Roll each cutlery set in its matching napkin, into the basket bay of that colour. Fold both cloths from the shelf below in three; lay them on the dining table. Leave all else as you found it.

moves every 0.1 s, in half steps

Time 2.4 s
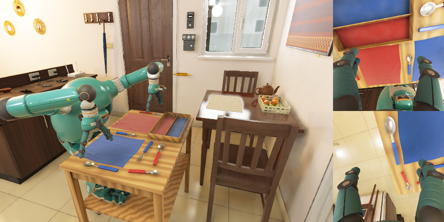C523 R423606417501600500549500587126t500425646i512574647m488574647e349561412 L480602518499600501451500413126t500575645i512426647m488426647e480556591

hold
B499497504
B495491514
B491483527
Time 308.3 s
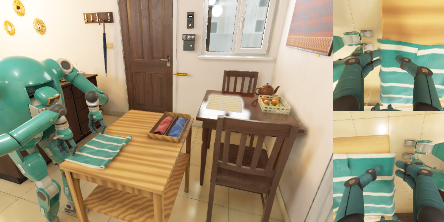C523 R371637449500600500405500531033t500474646i512524647m488523646e328596389 L390638503500600500595500469032t500525645i512476647m488476646e377607572

R535468485e536444477 L533470489e550454496
R548476476e536438477 L551476484e556444498
R556482472e529452486 L557482482e556440498
R558488473 L559490481e550440496
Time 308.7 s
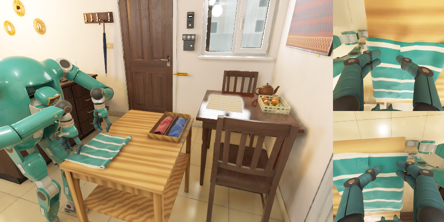C523 R380632444500600500405500531034t500474646i512525647m488524646e336584384 L399633500500600500595501469034t500526645i512475647m488475646e389595571

R558494473 L559494481e544440495
R558498473500500502500 L561496481e539440491
R560500473 L559500483500500504500e533450483
R560502473502500504500 L561500483e524468476
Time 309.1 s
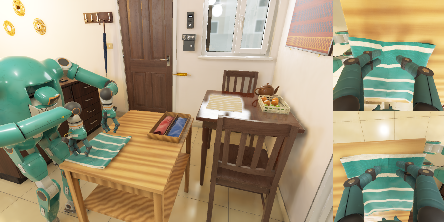C523 R395631438498600500405498531034t500474646i512525647m488525646e340580386 L414633496498600501595503469034t500526645i512475647m488475646e398583568

R560500473502500504500 L561500481500500504500
R560500475502500504500 L559500479500500506500
R560500475500500504500 L561498479502500504500
R558502475500500504500 L561500481502500504500
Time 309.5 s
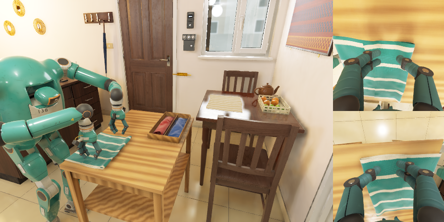C523 R408631432494600502405493531034t500474646i512525647m488525646e347577391 L427633492494600502595507469034t500526645i512475647m488475646e402579560

R558506475502500504500 L559506481500500504500
R556514478 L555514482500500502500
R541526483500500502500 L539526487
R523532490 L521532492500500500500
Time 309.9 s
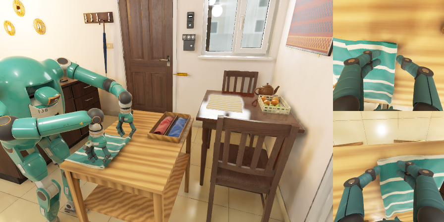C523 R418635428491600503405490530034t500474646i512525647m488525646e354575398 L438637489492600503595509469034t500526645i512475647m488475646e403576551

R510530495 L508528497
R502520498 L502518500
R498510500 L500510500
L500504500
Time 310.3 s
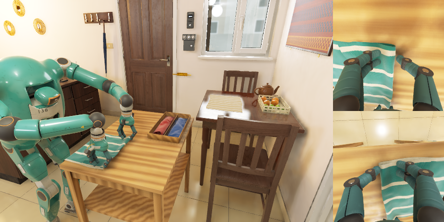C523 R419639428491600503405491530034t500474646i512525647m488525646e354576399 L438641488491600503595509469034t500526645i512475647m488475646e402578549

R500500500
hold
hold
R500504500 L500504500
R500510500 L500510500
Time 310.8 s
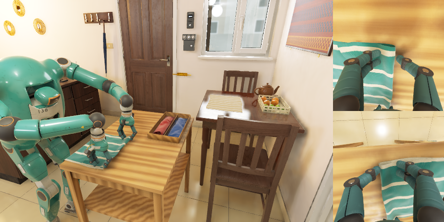C523 R419640428491600503405491531034t500474646i512525647m488525646e354576399 L438641488492600502595509469034t500526645i512475647m488475646e402578549

R500512500 L500512500
R502510500 L500510500
R500508500 L500508500
L498508500
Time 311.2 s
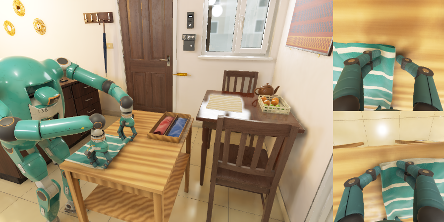C523 R419640428492600503405492531033t500475645i512525647m488525646e354577400 L438643488492600502595508469034t500526645i512475647m488475646e402578549

hold
R500506500 L498506500
R500504500t500498500 L500504500
hold
Rt500497501 Lt500501501
L498504500
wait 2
Rt500502501i500496500m500496500 Lt500497501i500505500m500504500
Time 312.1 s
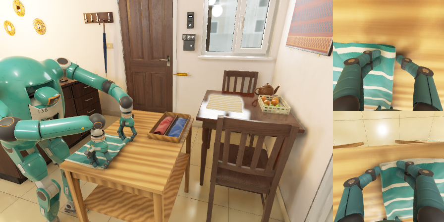C523 R419641428492600503405491531033t500475645i512525647m488525646e354577400 L438643488492600502595508469034t500526645i512475647m488475646e402579549

R498504502t500504501i500495500 L498504500t500495500m500505500
Rt500504500i500495500m500496500 L496504500i500505500
R496504502t500505500i500495500m500496500 Lt500494500i500506500m500505500
Rt500506500i500495500m500496500 L494504502t500495500i500505500m500505500
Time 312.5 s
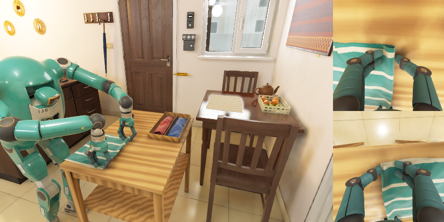C523 R419640428492600503405492531026t500477646i512521647m488521646e354577400 L438643488492600502595508469026t500523646i512480647m488479646e402579549

R494504500i500495500m500496500 Lt500495500i500505500m500505500
Rt500505500i500495500m500496500 L496504502t500495500i500506500m500505500
R496504500t500505500i500495500m500496500 L496502502t500495500i500506500m500505500
R496504500t500505500i500495500m500496500 L494504502t500495500i500506500m500505500
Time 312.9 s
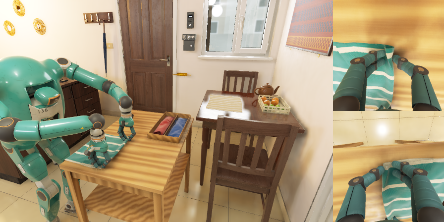C523 R419641428492600503405491530014t500483646i512514647m488516646e353577399 L437643489492600502595508469014t500517646i512487647m488486647e402579550

Rt500505500i500495500m500496500 Lt500495500i500506500m500505500
R496504500t500505500i500495500m500496500 L496504502t500495500i500506500m500505500
R494504502t500505500i500494500m500496500 L496504502t500495500i500506499m500505500
Rt500505500i500494500m500496500 L496504502t500494500i500507499m500505500
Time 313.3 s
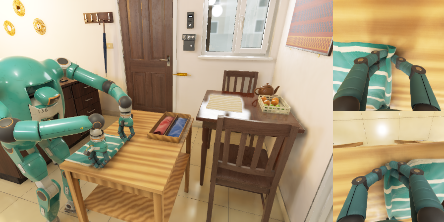C523 R418641429492600503405491530004t500489645i512509647m488511646e353577399 L437643489492600502595508469005t500513646i512491648m488491647e402579550

R496504500t500505500i500494500m500496500 L496504502t500493499i500507499m500505500
Rt500505500i500494500m500495500 L494506502t500493499i500507499m500505500
Rt500505500i500494499m500495500 L496504502t500493499m500506499
Rt500502500m500494500 Lt500496498i500503499m500502499
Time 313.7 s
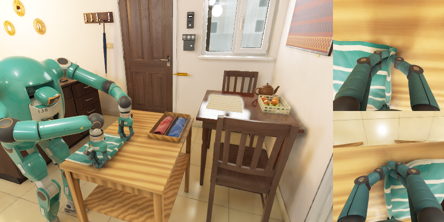C523 R418640429492600503405491530000t500491647i512505648m488509648e353577399 L436642489492600502595508469000t500510647i512495648m488494648e402579551

Ri500496498m500493499 Lt500491496i500506497m500506497
Rm500492498 Lt500487494i500510496m500509496
Rt500506498i500494498m500495498 Lt500485493i500511495m500511495
Rt500510495i500491496m500493496
R498504500t500514494i500488495m500490495
Rt500515493i500487494m500489495
hold
R500504498
hold
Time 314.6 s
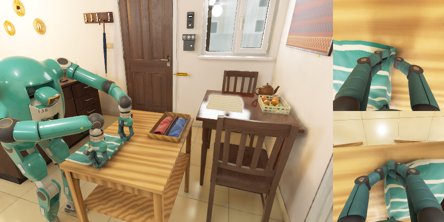C523 R417641429492600503405491530000t500492646i512505648m488507647e353578399 L436642489492600502595509469000t500509646i512496647m488495647e402579551

hold
hold
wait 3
R498500498 L500502500
R496494498 L500496502
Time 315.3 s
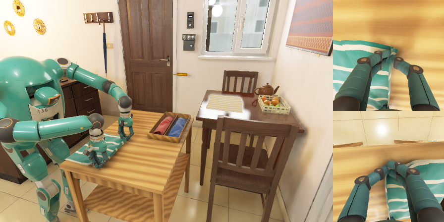C523 R417640429491600503405491530000t500492646i512505648m488507647e353578399 L436642489492600502595509469000t500509646i512496647m488495647e402579551

R494484496498502496500 L498486504500500498500
R492476497498502494500 L496476504500500494500
R490470499498500494500 L494468504499500492500
R488468499497500492500 L492466507497500492500
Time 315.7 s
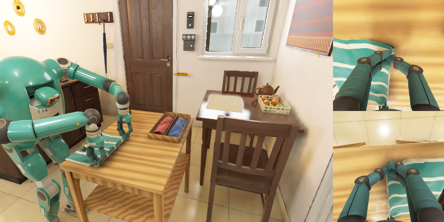C523 R416634429496600501405496531000t500492646i512505648m488507647e351576395 L435636490496600502595504469000t500509646i512497647m488495647e402578554

R484468501495500490500 L491466507497500490500
R482468503495500490500 L487468509497498488500
R482466503495500488500 L483468509495498488500
R480468504495500486500 L481468510495500486500
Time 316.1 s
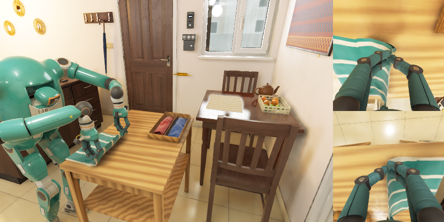C523 R412627429506600498405506531000t500492646i512505648m488507647e347575389 L432629491505600498595494469000t500509646i512497647m488495647e402577560

R478470504495502484500 L479470510497500484500
R476472506495502484500 L477472510497500484500
R474472506495500484500 L477474512495500484500
R474474506495500484500 L475474512495500484500
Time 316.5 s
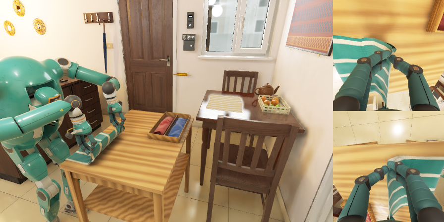C523 R407621431518598494407519531000t500492646i512505648m488507648e343574384 L427623492518598494593481469000t500509646i512497647m488495647e402576567

R471476508495500484500 L473476512495498484500
R469478508495500484500 L471478512495498484500
R469480508495500484500 L469480512495500484500
R467482509493500485500 L469484514495500482500
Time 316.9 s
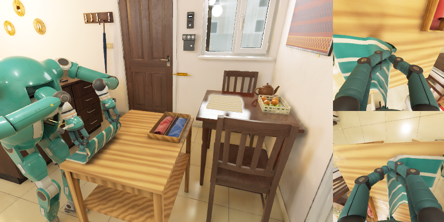C523 R401616433530595491410532529000t500492646i512505648m488507648e338574380 L421617494530595490590468471000t500509646i512497647m488495647e400576573

R465488509493502483500 L467488515495500482500
R465490511495502482500 L465490515495500482500
R463492511495500484500 L465492515495500484500
R463494509493500485500 L465496515497498484500
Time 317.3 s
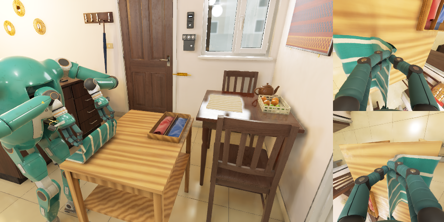C523 R393613436543589486415545528000t500492646i512505648m488507648e335575378 L413615497542590486585456472000t500509646i512497647m488495647e398577577

R467496509495500486500 L467498513497498484500
R473498508495500488500t500513494 L473498512497500488500
R480500506495500492500 L481500510497500492500
R486502503498500496500 L489500507500500494500
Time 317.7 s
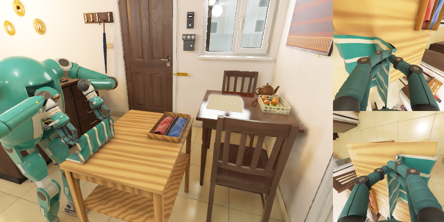C523 R388612437550585484419552526000t500492646i512505648m488507648e333576378 L408614499549585484581448474000t500508646i512497647m488495647e397579579

R494502498500502498500
hold
R500500498 L502502502500498500500
hold
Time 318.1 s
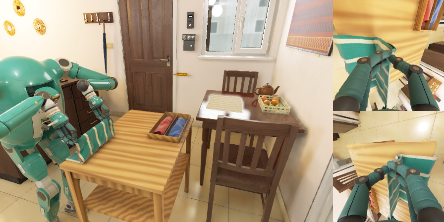C523 R387612437550585484420553527000t500492646i512505648m488507648e333577377 L407615499550585484581447474000t500508646i512497647m488495647e397579579

hold
R500502498
hold
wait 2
L502500502
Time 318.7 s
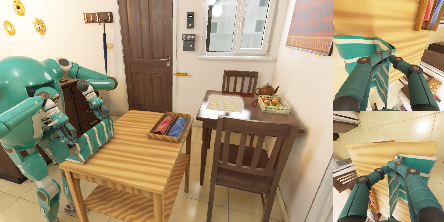C523 R387613437550585484420553527000t500492646i512505648m488507648e333577378 L407615499550585484581447474000t500508646i512497647m488495647e397579579

R504500496 L504500500 B498500500
R508500495 L508500499 B496500500
R510500495 L512500499 B495500500
R513500493 L516500497 B493500500
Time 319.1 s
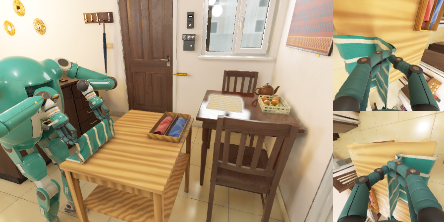C523 R388612437550585484419553527000t500492646i512505648m488507648e332576378 L407615499550585484581447474000t500508646i512497647m488495647e396579579

R517502491 L520500494 B491500501
R519500490 L522500494 B489500501
R521500490 L524498494 B488500500
R525500488 L528498494 B487500500
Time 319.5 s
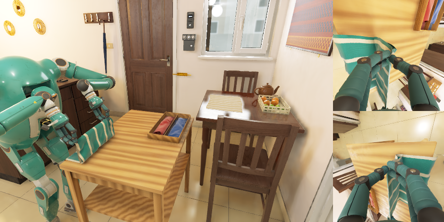C523 R387613437550585484419553527000t500492646i512505648m488507648e328575379 L407614499550585484581447474000t500508646i512497647m488495647e392578580

R527500488 L529500492 B486500501
R529500488 L531500492 B485500501
R529500488 L531500492500500500500 B485500500
R529500488 L531500492 B484500500
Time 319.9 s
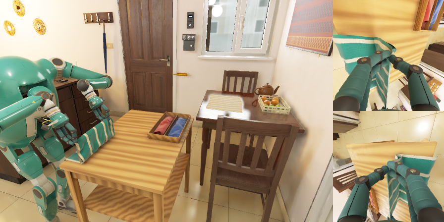C523 R387612437550585484419553527000t500492646i512505648m488507648e323574381 L407615499550585484581448474000t500508646i512497647m488495647e387577581

R531502486 L531500490 B484500501
R531500488 L531500492 B485500501
R529500488 L531500492 B485500501
R527500488 L531500492 B486500501
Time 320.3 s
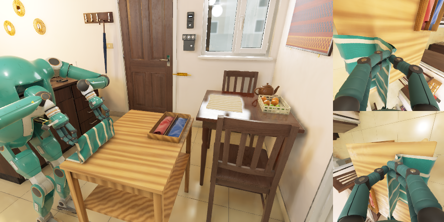C523 R387613438550585484419553526000t500492646i512505648m488507648e318573384 L407615499550585484581448474000t500508646i512497647m488495647e381575582

R525500488 L527498492 B487500500
R523500490 L525498492 B488500500
R521502490 L522500494 B490500500
R517500491 L518500497500502500500e498504496 B491500501
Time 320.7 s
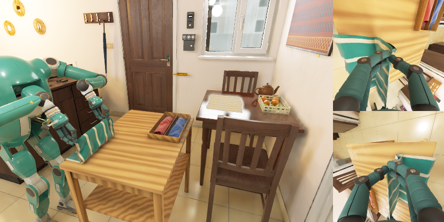C523 R387613437550585484419553526000t500492646i512505648m488507648e314572386 L407614499550585484581447474000t500508646i512497647m488495647e377575582

R515500493 L518500497 B493500501
R511500493 L512500499 B495500500
L508502499 B497500500
R504500496 L506502500
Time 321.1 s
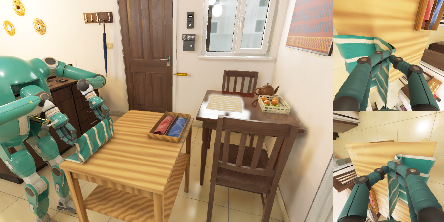C523 R387613438550585484419553526000t500492646i512505648m488507648e312572387 L407614499550585484581447474000t500508646i512497647m488495647e374575582

hold
hold
hold
hold
R500500500500500500500 L500500500
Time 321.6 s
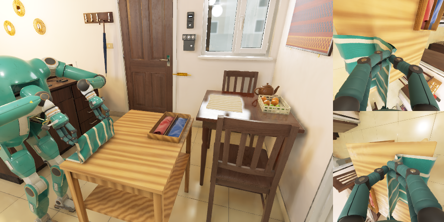C523 R387613438550585484419553526000t500492646i512505648m488507648e313572388 L407615499550585484581447474000t500508646i512497647m488495647e374575582

R498500502 L498500500
R496498502500500498500 L496498502500500498500
R492494507498500496500 L491494507498500496500
R485492513498500494500 L483492511497500492500
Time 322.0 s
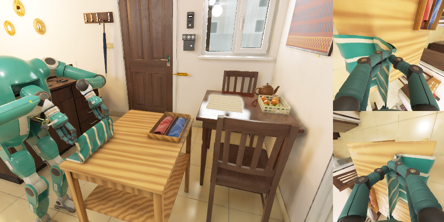C523 R386612438551584484420554526000t500492646i512505648m488507648e312572387 L406614499551584483580446474000t500508646i512497647m488495647e374575583

R479492518497500490500 L477492514497500488500
R472494520495502488500 L469494514497500488500
R467500519495502486500 L465500515495500486500
R467510515495500484500 L467510515495500484500
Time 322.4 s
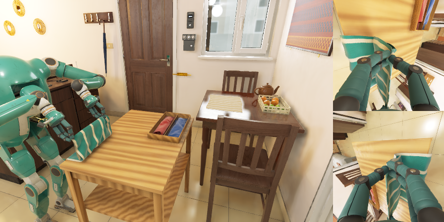C523 R381611442559579481425562525000t500493646i512505648m488507648e311574388 L400613502559578481575438476000t500508646i512497647m488495647e372577587

R469518512495500486500 L469518510495500486500
R471522510495500486500 L471522508495500488500
R473526510495500488500 L473528508497500488500
R473530508497500488500 L475530508497500488500
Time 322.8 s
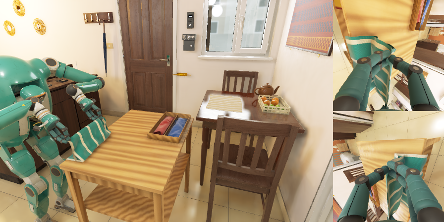C523 R375615444566572478431569522000t500493646i512505648m488507648e308579388 L394616504566572478569431478000t500508646i512497647m488495647e368582590

R475532508497500488500 L477532508495500488500
R477532508495500488500 L479532508495500486500
R479532508495500488500 L479532508497500486500
R478534506495500488500 L480532506497500488500
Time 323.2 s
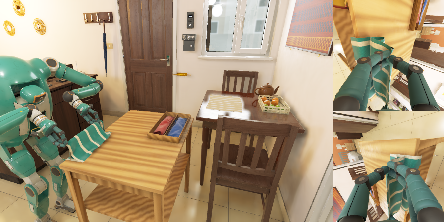C523 R369622446573564476439577520000t500493646i512505648m488507648e304586389 L389624506573564476560423480000t500508646i512497647m488495647e363588593

R480534506497500488500 L482534505495500490500
R484534505497500488500 L484536505495500490500
R486536505497500490500 L486536505497500490500
R486538505497500492500 L488538505497500492500
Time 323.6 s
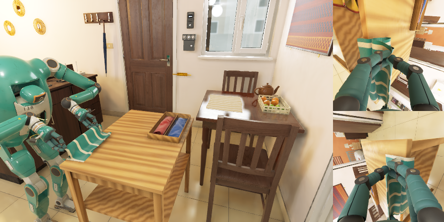C523 R366630448578557475446582518000t500493646i512505648m488507648e299592390 L385631507578557474554418482000t500508646i512497647m488495647e358594594

R490536503498500494500 L490536505498500494500
R492532503498500496500 L494532502498500494500
R494526502498500496500 L496526502500500496500
R498518500 L496516500500500498500
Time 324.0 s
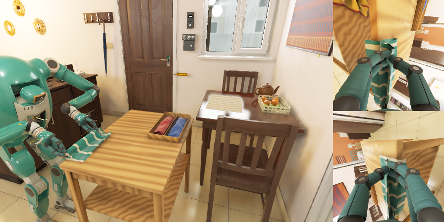C523 R364637448580553473449585517000t500493646i512505648m488507648e296596392 L383638508580553474551415483000t500508646i512497647m488495647e354597595

R500510498 L498510500
hold
hold
hold
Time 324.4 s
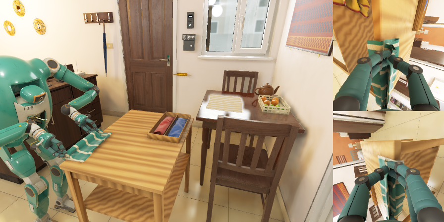C523 R364638448580553473449585516000t500493646i512505648m488507648e296596392 L383640508581553474550415483000t500508646i512497647m488495647e354598595

hold
Lt500491496i500506497m500506497
Lt500509500i500488501m500488501
Lt500531501i500465501m500468501
Lt500538500i500458500m500462500
Lt500533499i500467499
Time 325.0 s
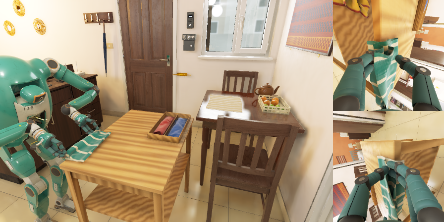C523 R364638448580553473449585516000t500493646i512505648m488507648e296596392 L383640508581553474551415483028t500524647i512479648m488479648e354598595

Li500481498m500480498
hold
hold
Lt500501500i500498500
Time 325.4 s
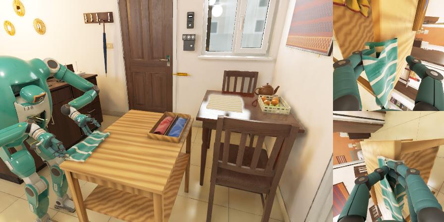C523 R364638448580553473449585516000t500493646i512505648m488507648e296596392 L383640508581553474551415483079t500549645i512453647m488453646e354598595

hold
hold
hold
hold
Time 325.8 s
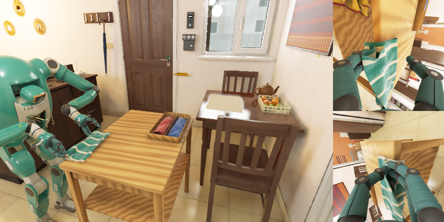C523 R364638448580553473449585516000t500493646i512505648m488507648e296596392 L383640508581553474551415483080t500549645i512452647m488453646e354598595

L498500500
L494498502
L488498505
L486500505500500498500
